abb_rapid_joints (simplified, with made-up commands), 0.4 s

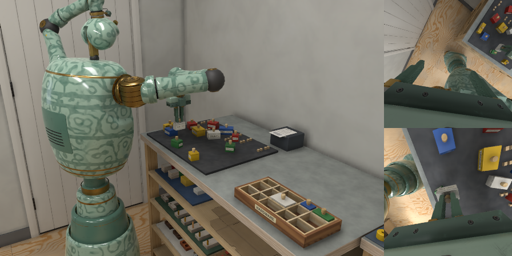R joints 105 44 -101 122 122 -99 36, 400 -164 139, 1 0 -100, 95 -32 1, 13. L joints 168 51 -106 110 -94 142 -172, 287 240 485, 10 0 -100, 0 -100 1, 110. Torso joints 335. Base. Camera -788 -1243 680, 72 60 -34, 64 -77 -1
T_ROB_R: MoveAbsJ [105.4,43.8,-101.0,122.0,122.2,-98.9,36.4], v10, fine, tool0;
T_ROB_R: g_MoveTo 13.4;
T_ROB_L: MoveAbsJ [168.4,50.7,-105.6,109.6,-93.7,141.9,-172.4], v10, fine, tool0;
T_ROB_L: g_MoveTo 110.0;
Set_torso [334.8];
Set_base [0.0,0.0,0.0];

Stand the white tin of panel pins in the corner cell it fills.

T_ROB_R: MoveAbsJ [107.2,62.8,-103.0,121.0,123.0,-101.6,35.8], v300, fine, tool0;
T_ROB_R: g_MoveTo 0.3;
Set_base [0.0,0.1,0.0];
